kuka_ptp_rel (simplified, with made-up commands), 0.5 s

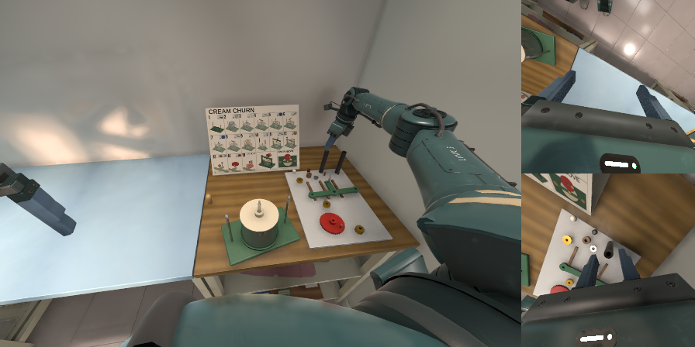R joints 88 51 -96 29 -75 77 -49, 569 -569 1012, 18 9 -98, 43 -90 0, 37. L joints 114 57 -84 122 -64 104 -111, 338 214 1201, 0 0 -100, 0 100 0, 110. Torso joints 474. Base. Camera 106 -35 1410, 69 -31 -66, -42 -91 0

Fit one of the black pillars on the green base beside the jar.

R: PTP_REL {A1 -1.00, A2 -0.54, A3 0.20, A4 -1.03, A5 0.36, A6 -0.64, A7 -0.63}
L: PTP_REL {A1 -0.01, A2 -0.06, A3 -0.01, A4 -0.06, A5 -0.01, A6 0.01, A7 -0.01}
